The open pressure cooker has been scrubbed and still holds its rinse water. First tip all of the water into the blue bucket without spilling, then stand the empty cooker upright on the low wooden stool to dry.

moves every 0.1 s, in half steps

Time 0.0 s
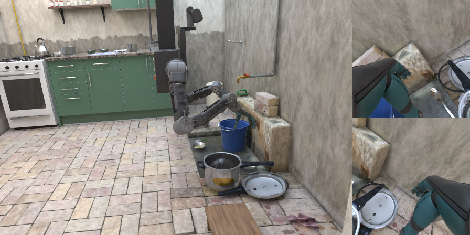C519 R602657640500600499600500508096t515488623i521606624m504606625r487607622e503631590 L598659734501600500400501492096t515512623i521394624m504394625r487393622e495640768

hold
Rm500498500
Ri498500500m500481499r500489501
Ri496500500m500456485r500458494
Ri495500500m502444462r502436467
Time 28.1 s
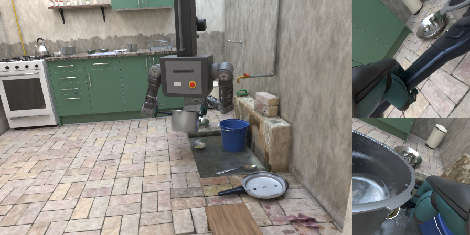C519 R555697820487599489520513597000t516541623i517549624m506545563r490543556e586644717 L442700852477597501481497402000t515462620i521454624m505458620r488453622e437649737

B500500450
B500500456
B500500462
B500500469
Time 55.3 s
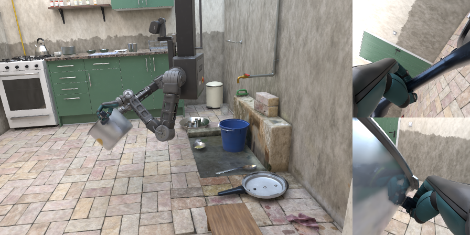C519 R355676735474584452407466490000t509545621i518545622m506545562r490543556e463607800 L377629635465577447589544506005t515463623i522442625m505444624r487442621e475650615

Li498511496m500501500 B500500516
B500500510
hold
B500500504
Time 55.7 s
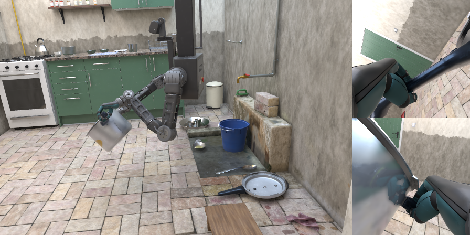C519 R354676731476584451407466487000t509545621i518545622m506545562r490543556e459607798 L378629632466577446589544508005t515463623i520442625m505444624r487442621e478650614

Lt501484494i500511496 B500500508
B500500515
B500500522
B500500528
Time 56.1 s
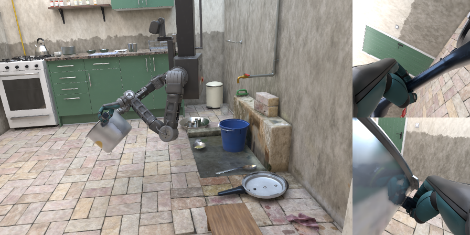C519 R353676724478584450408466483000t509545621i518545622m506545562r490543556e456607796 L381629626469577445589544512005t515463623i521442625m505444624r487442621e480650612

B500500534
B500500539
Lt501483494i500512496 B500500545
B500500550
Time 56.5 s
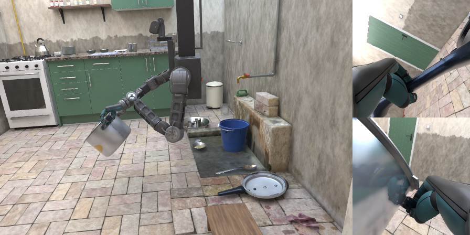C519 R350676705484584448410466473000t509545621i518545622m506545562r490543556e445607789 L390629611475577442587544522005t515463623i521442625m505444624r487442621e489650609

B500500555
B500500560
Lt501484495i499511496 B500500564
B500500569
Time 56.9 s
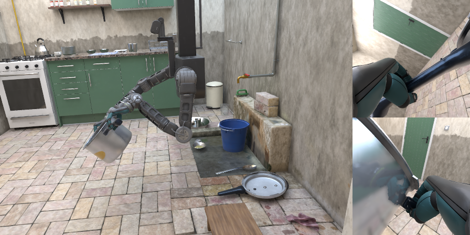C519 R351676677493584446416466458000t509545621i518545622m506545562r490543556e430607776 L405629590486577438582544537005t515463623i522442625m505444624r487442621e503650606

Lt501485495i499510496r501504498 B500500573
Lt501485495m499500500 B500500577
Lt501486495 B500500580
B500500583
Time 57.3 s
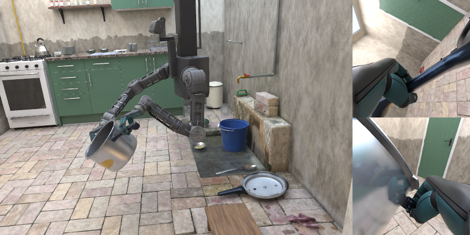C519 R358676641505584445427465441000t509545621i518545622m506545562r490543556e415607755 L430629568499577437572544553005t515463623i522442625m504444624r488442621e522650605

Lt501485495 B500500585
Lt501483494i499511496m500501499 B500500587
Lt501482494 B500500589
Rt513537476i507469479 B500500591
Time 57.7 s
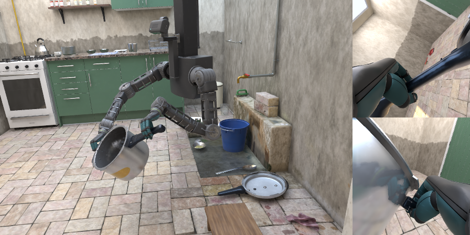C519 R375676604518584448444465425000t509545621i518545622m506545562r490543556e402607729 L463629551515577438557544569005t515463623i521442625m504444624r488442621e543650609

Lt501481493i499512495 B500500592
B500500593
Lt501482494 B500500593
Lt501482493i499513495m501502500 B500500593
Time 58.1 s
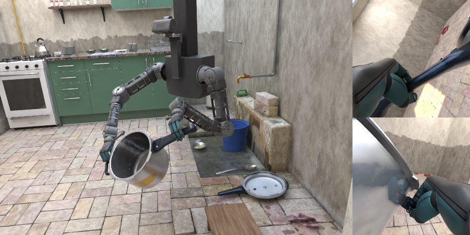C519 R403676570531584455466465413000t509545621i518546623m506545562r490543556e397607698 L502629542530577444537544582004t515463623i521442624m504444624r488442621e564650619

Lt501481493 B500500592
B500500591
Lt501482494 B500500589
Lt501483495i499512496m500501500 B500500587
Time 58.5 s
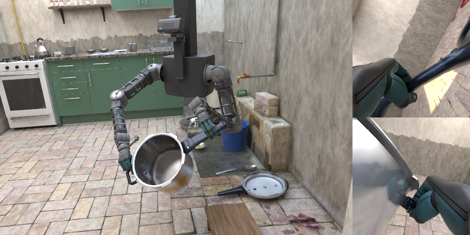C519 R438676546541584464489465407000t509545621i518546623m506545562r490543556e400607668 L541629543543577454515544588004t515463623i521442624m505445624r488442621e581650633

Lt501484495i499511496 B500500585
Lt501485495m499500500 B500500583
Lt500487496i499509497m500499500r500503499 B500500580
Lt500490497i500508498m500499500 B500500577
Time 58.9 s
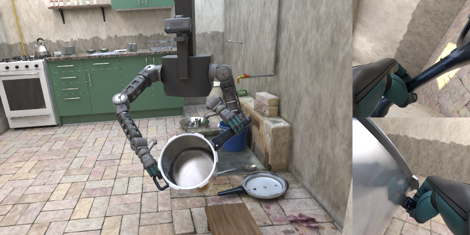C519 R474676532548584474510466407000t509545621i518546623m506545562r490543556e409607641 L574629553553577465494544589005t515463623i521441625m504444625r488442621e593650650

R500498500500498503500 Lt500491498i500507498 B500500573
Lt500492498 B500500569
Lm500499500 B500500564
R499496501 Lt500492498i499506498 B500500560
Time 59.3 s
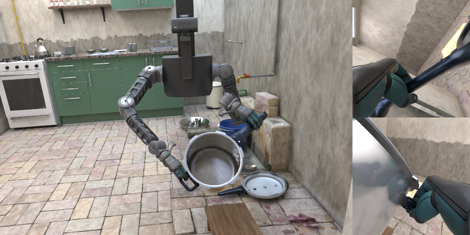C519 R506676527553583484528465411000t509545621i518546623m506545562r490543556e421608621 L600629567559577476477544587008t514465624i521441625m504443625r487442621e600650666

Lt500493498i499505498m500501499r501502499 B500500555
B500500550
Lt500491497i500506498 B500500544
Lt501486496i500507498m500502499 B500500539
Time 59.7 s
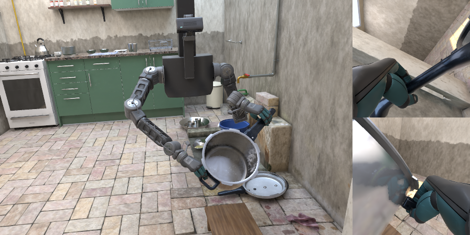C519 R528676527554583491540465415000t509545621i518546623m506545561r490543556e432608608 L616629579561577484466544583008t514466624i521441625m504444624r488442621e603650678

Lt502482494i500509497r500503499 B500500533
Lt502480493i499511496m500503499 B500500528
B500500522
Li499512496m500503499r500504498 B500500516
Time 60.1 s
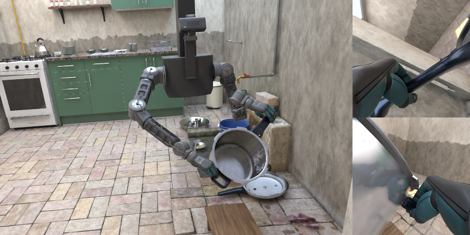C519 R541676528555584495546465418000t509545621i518546623m506545562r490543556e439608602 L624629587562577489460544580005t515463623i520442625m504445624r488442621e604650686

B500500509
Lt502483494
hold
Lt502484495i500510496
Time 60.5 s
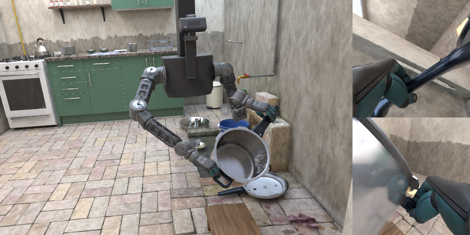C519 R542676528555584496547465419000t509545621i518546623m506545562r490543556e441608601 L625629588563577489459544580005t514463623i520442625m504445624r487442621e604650687

hold
L500490494t501486495m500501499
Lt501486496i500509497r501503499
hold
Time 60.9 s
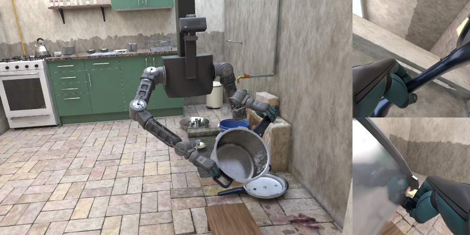C519 R542676528555584496547465419000t509545621i518546623m506545562r490543556e441608601 L625629588563577489459544580005t514464623i521442625m504445624r488442621e604650687

Lt502484495i500510496m500502499
hold
Lt501484495
R499488496500500500500 L502498496500500500500t501485495
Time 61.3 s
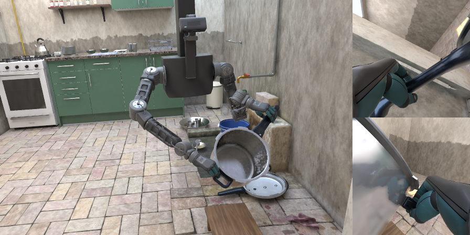C519 R542676528555583496547465419000t509545621i518546623m506545562r490543556e441608601 L625629588563577489459544580005t515464623i522442625m504445624r488442621e604650687

hold
hold
R501498501 Lt501484494
Lt501482494i499511496
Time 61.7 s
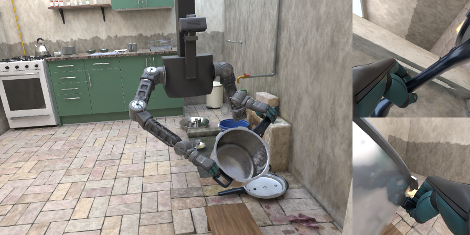C519 R542675528555583495546465418000t509545621i518546623m506545561r490543556e440608601 L626630588563577489459544580004t515463623i522442625m504445624r488442621e604650688

Li499512496
Rt514537475 Lt501481493i499513495m500503499r500504498
Lt501482494
Li499512495
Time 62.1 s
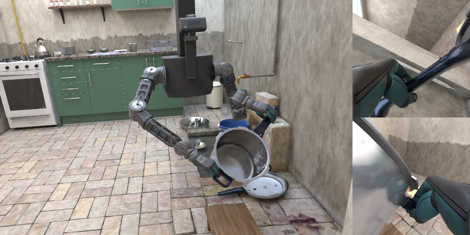C519 R542675528555583495546465418000t509545621i518546623m506545561r490543556e440608601 L626630588563577489459544580004t515463623i522442625m504445624r488442621e604650688

Lt501483494m500502499r500503499
Lt501484495i499511496
Lt501485495i499510496m500501499
hold
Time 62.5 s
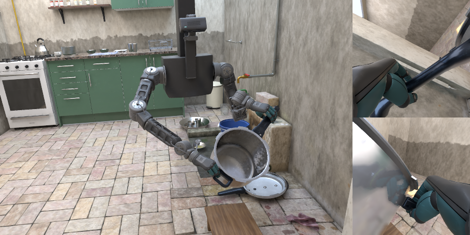C519 R542675528555583495546465418000t509545621i518546623m506545561r490543556e440608601 L626630588563577489459544580004t515463623i521442625m504445624r488442621e604650688

Lt501485495
hold
Lt501484494i499511496
Lt501483494i499512496m501502499
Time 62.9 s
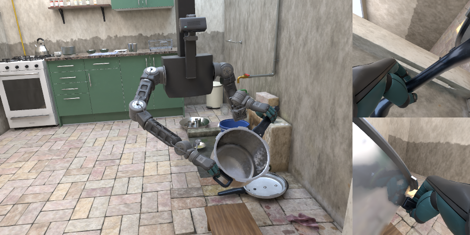C519 R542675528555583495546465418000t509545621i518546623m506545561r490543556e440608601 L626630588563577489459544580004t515463623i521442624m504445624r488442621e604650688

Lr501504498
Lt501482494i499513495m500503499
Lm500503499
Lr500503499
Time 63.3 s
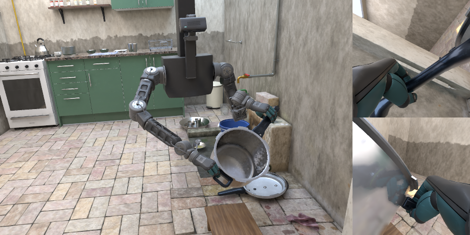C519 R542675528555583495546465418000t509545621i518546623m506545561r490543556e440608601 L626630588563577489459544580004t515463623i520442624m504446624r488442621e604650688

Lt502483494i500512495m500502499
Lt501484495i500511496m500501499
Lt501485495
hold
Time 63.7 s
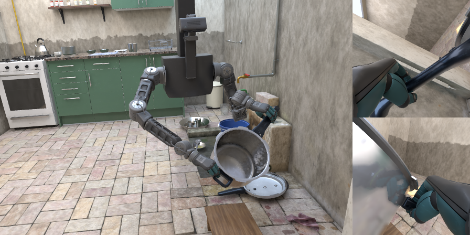C519 R542675528555583495546465418000t509545621i518546623m506545561r490543556e440608601 L626630588563577489459544580004t515463623i521442625m504445624r488442621e604650688

Lt501485495i500511496
hold
hold
hold
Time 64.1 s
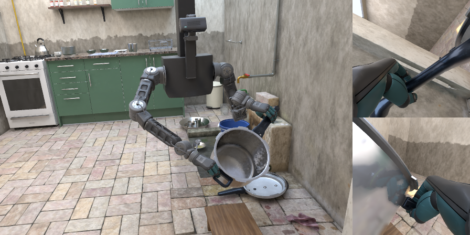C519 R542675528555583495546465418000t509545621i518546623m506545561r490543556e440608601 L626630588563577489459544580004t515463623i521442625m504445624r488442621e604650688

hold
hold
hold
hold
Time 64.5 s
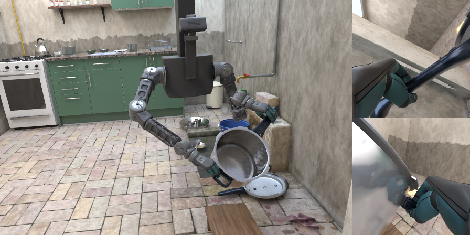C519 R542675528555583495546465418000t509545621i518546623m506545561r490543556e440608601 L626630588563577489459544580004t515463623i521442625m504445624r488442621e604650688

hold
hold
hold
hold
